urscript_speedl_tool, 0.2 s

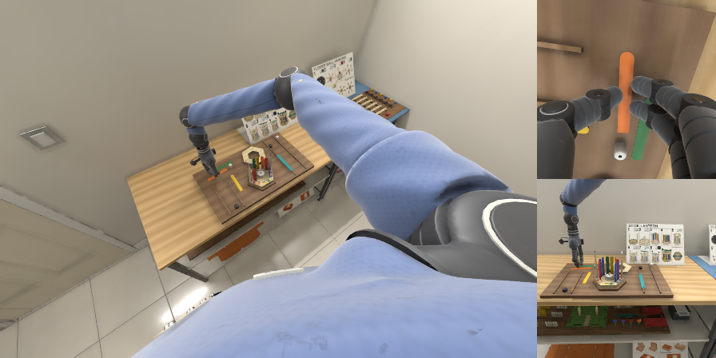R -306 840 624, 1 100 -1, -64 1 76, 8, tips 0 -16 176, 15 15 178, -15 14 178. Base. Head -20 55. Camera 897, 0 82 57, 100 0 0

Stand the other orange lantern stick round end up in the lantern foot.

speedl(in_tool([-0.002, 0.000, 0.029, 0.00, 0.00, 0.00]), a=5)
rq_move(242)
set_thumb([0.000, 0.000, 0.000])
set_index([0.000, 0.000, 0.000])
set_middle([0.000, 0.000, 0.000])
set_base([0.000, 0.000, 0.00])
set_head([0.00, 0.00])
